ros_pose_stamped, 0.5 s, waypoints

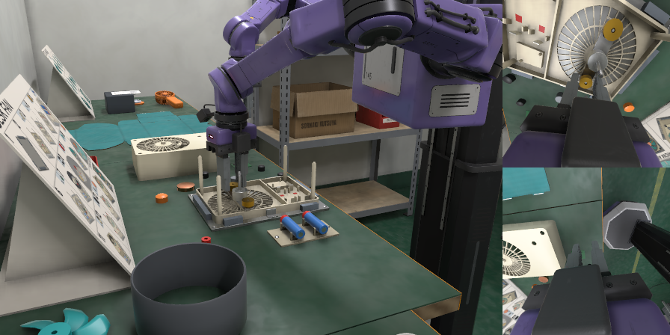R 428 -199 917, 0 0 -100, -97 -26 0, 22. L 498 111 837, 0 0 -100, 91 41 0, 30. Base. Camera 606 964 1163, -16 -93 -32, -98 17 -1
right_pose: {position: {x: 0.4282, y: -0.1990, z: 0.9175}, orientation: {x: 0.793, y: -0.609, z: 0.001, w: 0.001}}
right_gripper: {position: 0.0220}
left_pose: {position: {x: 0.4980, y: 0.1111, z: 0.8368}, orientation: {x: 0.542, y: 0.840, z: 0.000, w: 0.001}}
left_gripper: {position: 0.0302}
base: {forward: 0.0000, left: 0.0000, turn_left: 0.000}

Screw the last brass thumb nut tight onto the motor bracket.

right_pose: {position: {x: 0.4281, y: -0.1989, z: 0.9175}, orientation: {x: 0.793, y: -0.609, z: 0.001, w: 0.001}}
left_pose: {position: {x: 0.4978, y: 0.1107, z: 0.8373}, orientation: {x: 0.072, y: 0.997, z: 0.000, w: 0.001}}
